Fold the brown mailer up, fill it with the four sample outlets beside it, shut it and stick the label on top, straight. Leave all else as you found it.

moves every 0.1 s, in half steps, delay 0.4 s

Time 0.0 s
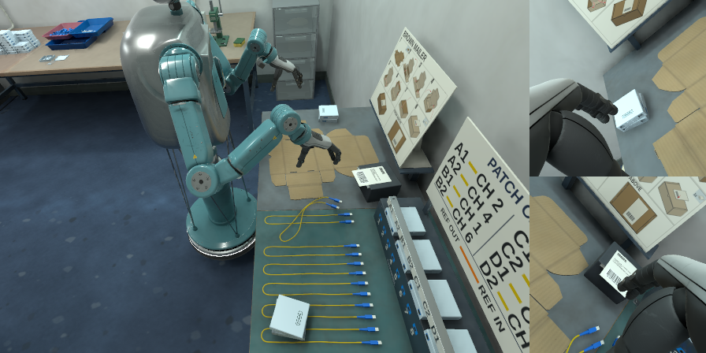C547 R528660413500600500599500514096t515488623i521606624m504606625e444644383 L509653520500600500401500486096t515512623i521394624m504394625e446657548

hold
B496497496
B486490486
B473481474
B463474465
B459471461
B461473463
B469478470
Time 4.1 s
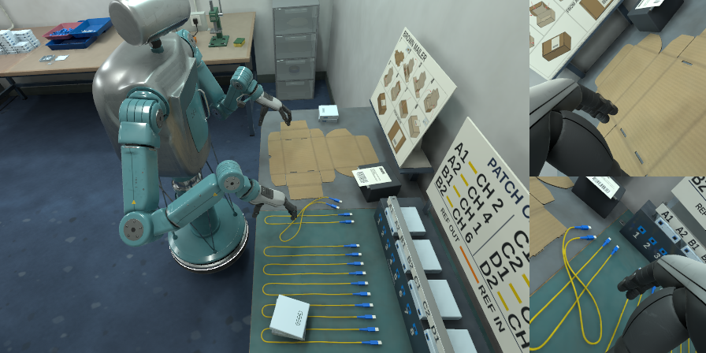C547 R490679375500600500600500497096t515488623i521606624m504606625e402656353 L495672485505600503401505510096t515512623i521394624m504394625e437676527

L544512581498490512500e532430603
L540504584496484511500e520430593
L532498583494482511500e510434581
L525494574494482511500e504442566
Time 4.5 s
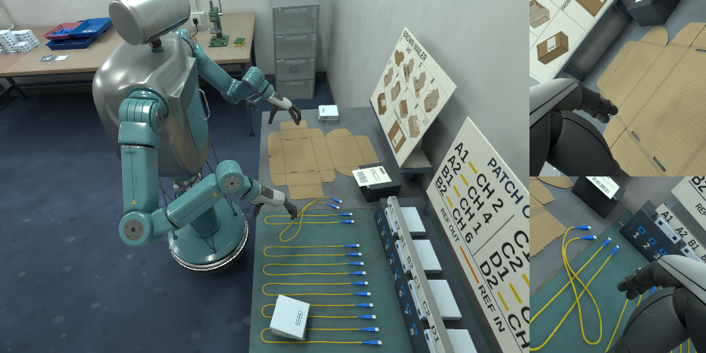C547 R490679375500600500600500497096t515488623i521606624m504606625e402656353 L507677495504600506401503515096t515512623i521394624m504394625e451663555

L518492560493482507500e499454551
L511494541495488505500e498468534
L504496521497494504500e499484516
L503498507
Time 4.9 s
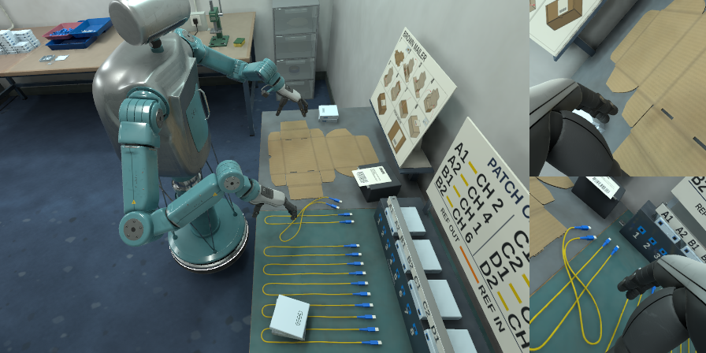C547 R490679375500600500600500497096t515488623i521606624m504606625e402656354 L514678510496600504400496505096t515512623i521394624m504394625e454652569

hold
hold
R526510533500498502500 L502512500
R553520567 L506522501
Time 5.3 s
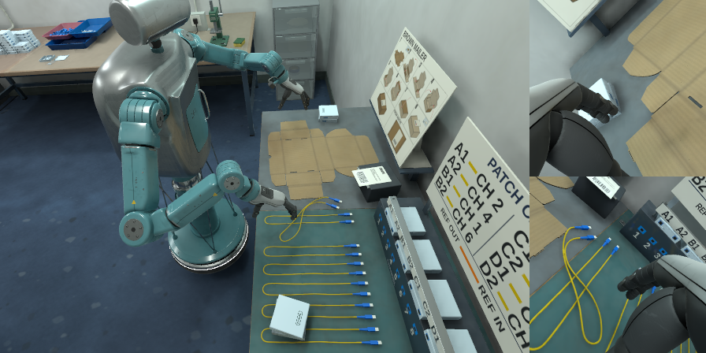C547 R490679375500600500600500497096t515488623i521606624m504606625e402656353 L516677519491600500400491496096t515512623i521394624m504394625e454645576

R564522583501496504500 L508528501
R564520583501496504500 L508526499500500498500
R563520580499496504500 L506526499
R563522580499496504500 L506526499
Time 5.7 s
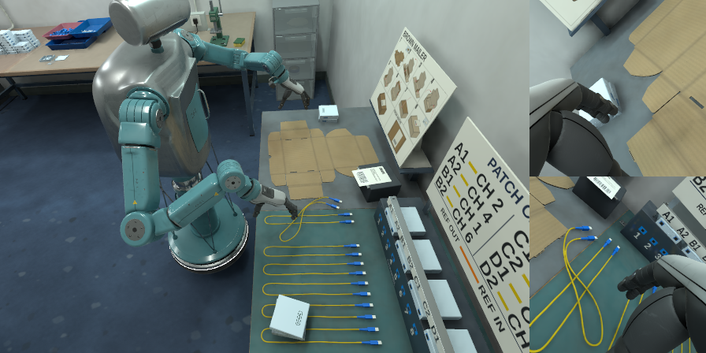C547 R494680380499600500600501498096t515488623i521606624m504606625e410658356 L517678519491600500400491496096t515512623i521394624m504394625e454646576

R565522581502496502500 L508526501
R564522583502496502500 L508526501
R562522582499496504500 L506526501
R557520575 L506524501
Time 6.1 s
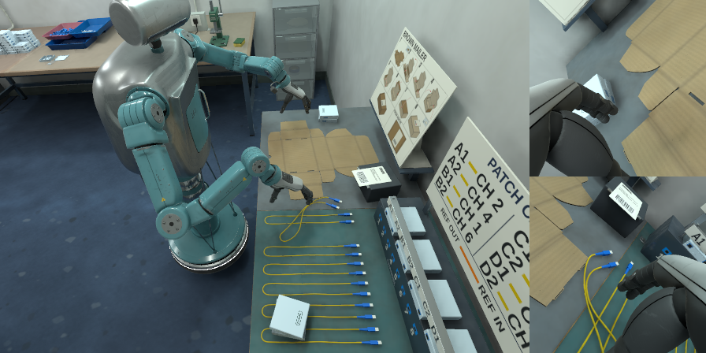C547 R506684395495600500600505500096t515488623i521606624m504606625e424662363 L518683519491600500400491496096t515512623i521394624m504394625e453647575

R536512547500498500500 L504514501
R513504517
hold
hold
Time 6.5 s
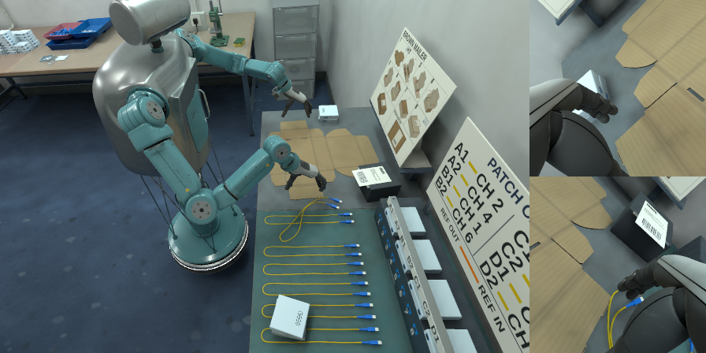C547 R520689413492600499600508503096t515488623i521606624m504606625e440664378 L520689520492600500400491496096t515512623i521394624m504394625e452649575

R502526498 L504526499
R507548497 L509548497
R505546497 L507544497
R502530498 L504528501
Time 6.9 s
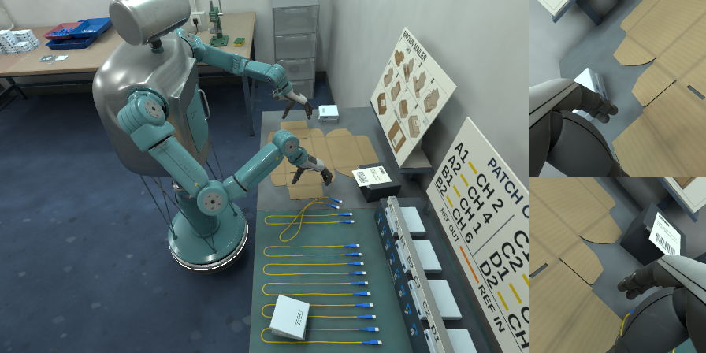C547 R524690419492600499600508504096t515488623i521606624m504606625e445664383 L520690520492600500400492496096t515512623i521394624m504394625e452650574

R500522500 L500522502
R500518500 L500520500
R500514500 L498516500
hold
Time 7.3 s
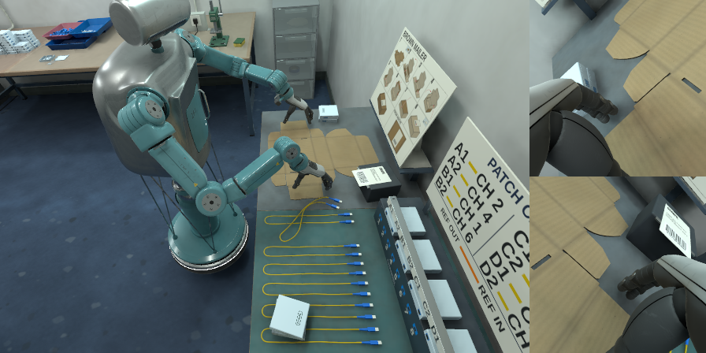C547 R525697418492600499600508504096t515488623i521606624m504606625e443665384 L522698519491600500400491496096t515512623i521394624m504394625e451652573

hold
hold
R490502498 L490504500m501498501
R480496498501500506500m501502501 L482498501
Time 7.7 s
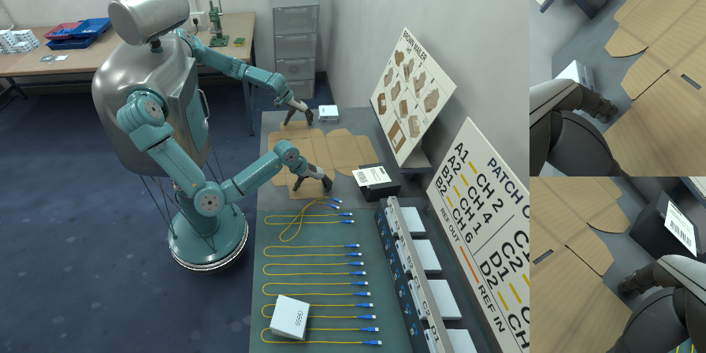C547 R526700418494600499600506504096t515488623i521606624m504606625e442666384 L522700519494600500400494496096t515512623i521394624m504394625e450653572

R467494500501502504500 L470496499
R457496500 L462498499499502504500m500503501e487494518
R445498500500502502500m500499500 L453500502e480492523
R439502499500504502500m500498500 L449500503500502502500m500502500
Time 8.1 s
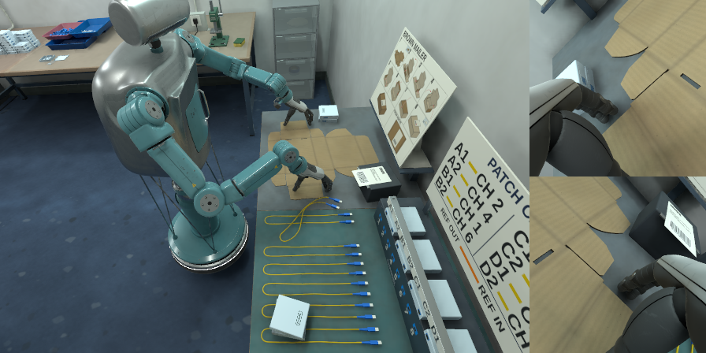C547 R525700418494600499600506504096t515488623i521606624m504607625e441666384 L521700519494600500400494496096t515512623i521394624m504392625e450653573

R435502500m499497500 L445500502500504502500m500503500
R431502502500504502500 L443502502500504502500
R431502502 L443502502500504502500
R433502502500504502500m500498500 L443502502
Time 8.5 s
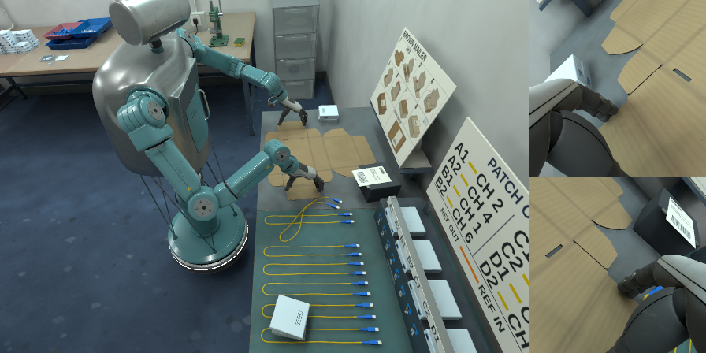C547 R516699418492600500600508503096t515488623i521606624m505608625e436668381 L514699519492600500400492497096t515512623i521394624m504392625e447652576

R436502503 L447502501502504502500
R441502501500502502500 L451502501m499502501
R449502501500502502500 L457502500500502502500
R459500501 L467500502500502502500
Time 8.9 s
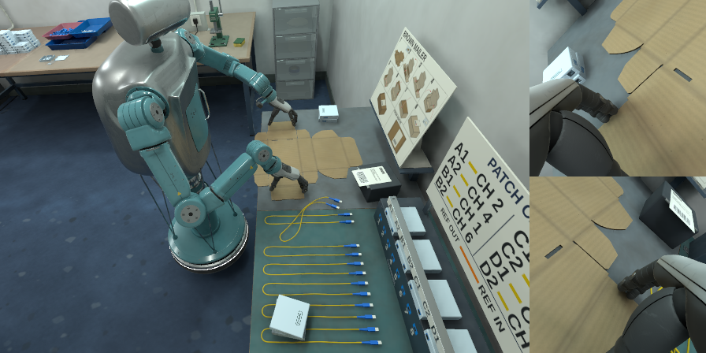C547 R500699419492600500600508500096t515488623i521606624m504607625e422671377 L500699520492600500400492500096t515512623i521394624m505393625e439652583

R478494500500502502500 L484496501
R496484499 L498486500m500502500
R506464501 L506464499500500500500
R506450501m500501500 L508448499m500499499
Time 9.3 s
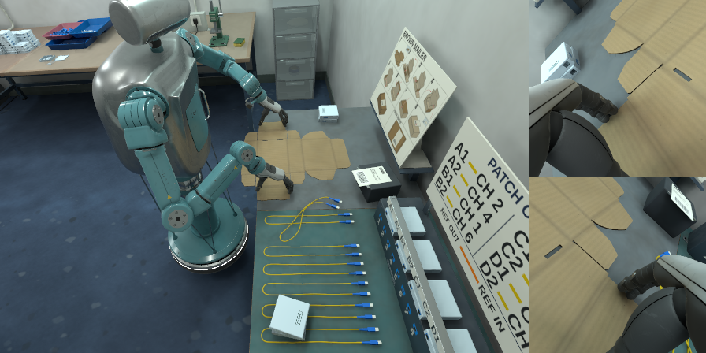C547 R488699419492600500600508498096t515488623i521606624m504606625e414672374 L490699520492600500400492502096t515512623i521394624m504393625e434651586

R504462501 L504462501
hold
hold
hold
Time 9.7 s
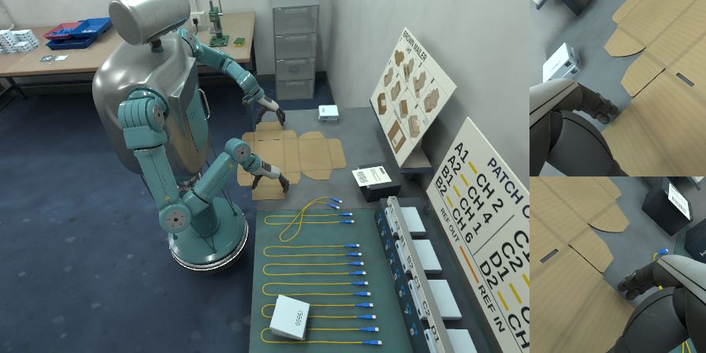C547 R487695419492600500600508497096t515488623i521606624m504605625e415672374 L490695520492600500400492502096t515512623i521394624m504395626e435650586

R500500500
hold
Lt517491502i501493497m500496500
Lt548461497i502482491m500487498
Lt560431480i504469480m501467489
Lt539411460i505469477m501466485
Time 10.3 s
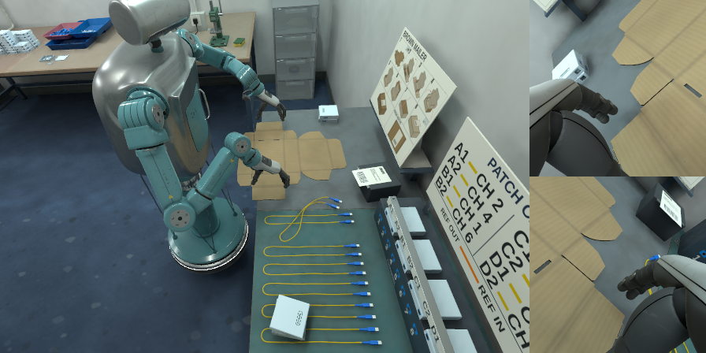C547 R487690419491600500600509497096t515488623i521606624m504606625e418671375 L490691520492600500400492502096t515512623i521394624m504394625e436649586

Lt498416453m501469481
Lt480445467i502492492m500484488
Lt481475485i500497496m500490491
Lt489492496i500497496
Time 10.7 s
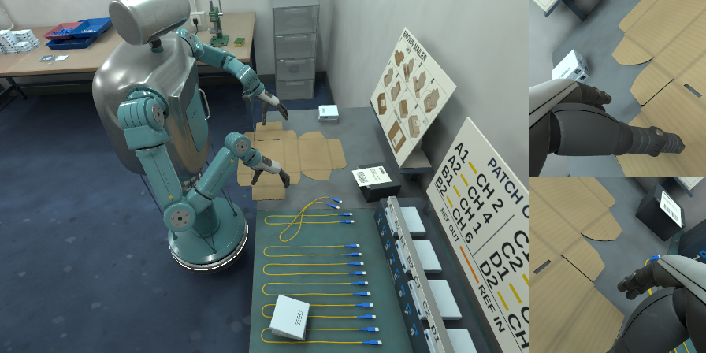C547 R487690419492600500600508497096t515488623i521606624m504606625e418671375 L490691520492600500400492502080t571467615i524371612m504371620e436649586

Lt494497499
Rt517508502i501507497m500503500 Lt497498500
Rt548539497i502520490m500516497
Rt560569480i504529482m500529491
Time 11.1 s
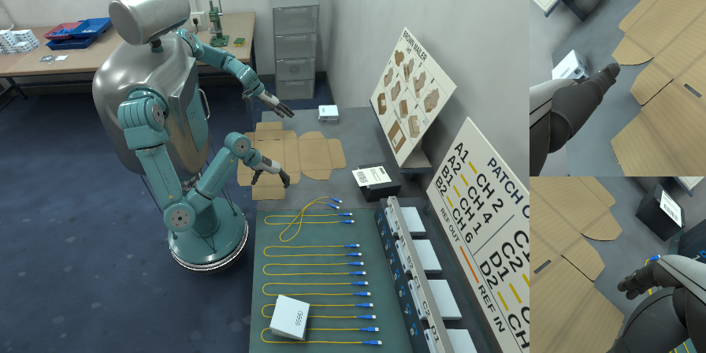C547 R487691419492600500600508497096t515488623i521606624m504606625e418671375 L490691520492600500400492502029t559398575i526359601m504347603e436649586

Rt540590460i505531475m500538482 Lt501500500
Rt498584453m500526486
Rt479555468i502510489m500515489
Rt478526485m500508491
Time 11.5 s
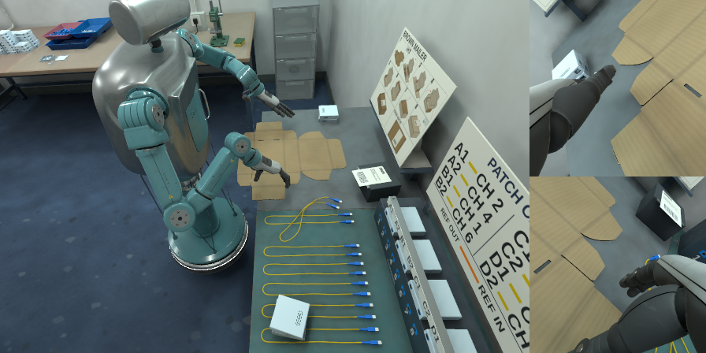C547 R487691419491600500600509497088t560519621i523622616m504621623e418671375 L490691520492600500400492502028t556396575i526359600m504347602e436649586

Rt490507497i500504495 Lt498499500
R500502502500498498500t495503499 L502502500500502500500
R493510515503490492500t498501500 L513506504497514495500
R486518530504484487500t498501499 L526512511494524489500t500500499e484472530
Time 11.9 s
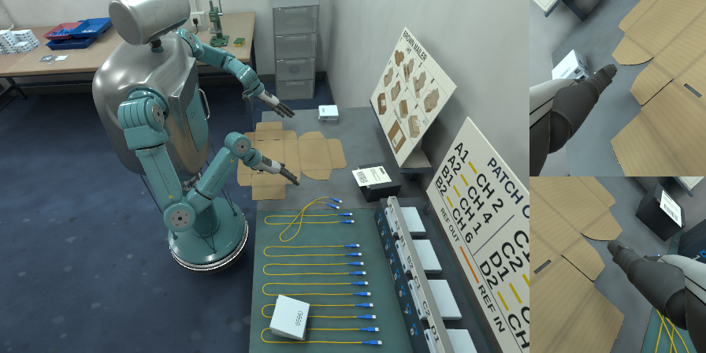C547 R487691419492600500600508497030t564599576i526640602m504648608e418671375 L490691520492600500400492502029t557397575i526359600m504347602e436649586

R483520538505480483500 L534516514490530486500t501500500
R483522540505478483500 L536516515490532486500t500500499
R483522540505478483500 L536516515490532486500t500500501
R483522538506478481500 L534516514490532486500t499500500
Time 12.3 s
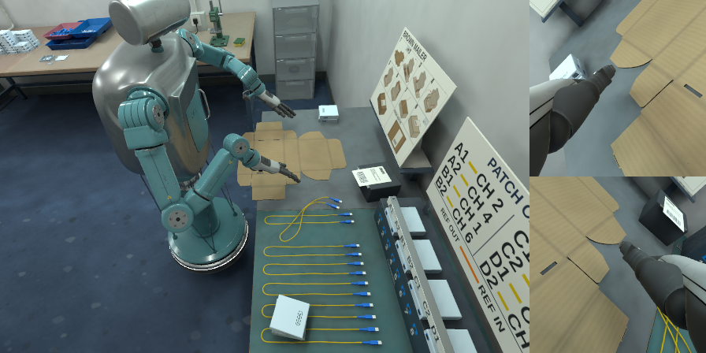C547 R487692421495600501600505502028t556604575i526641601m504653602e417671374 L492692521494600500401494509028t556396575i526359600m504347602e436648587

R483522538506480481500 L534516514490532486500
R483522538507480483500 L536514515490530486500
R483522538507478483500 L536516515490530486500
R483522538505478483500 L536516515492530486500
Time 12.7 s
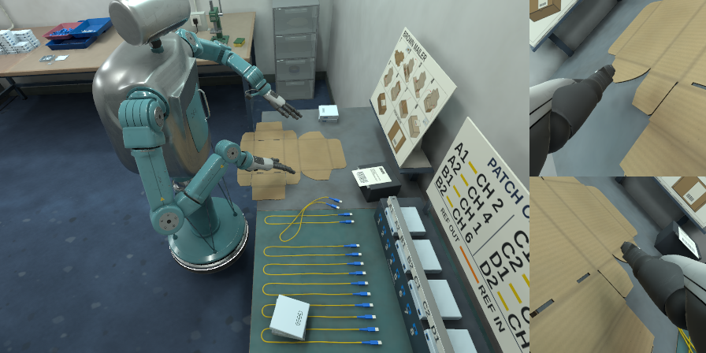C547 R484696430508600505598492518028t555604574i526641601m504653602e408672373 L500695524503600493405505532028t556396574i526359600m504347602e432642593

R481524537505480483500 L534516514492532486500
R483522536505480483500 L534516514490530486500
R486520532505480485500 L534514516492526488500
R486520530504482487500 L532512514494524489500
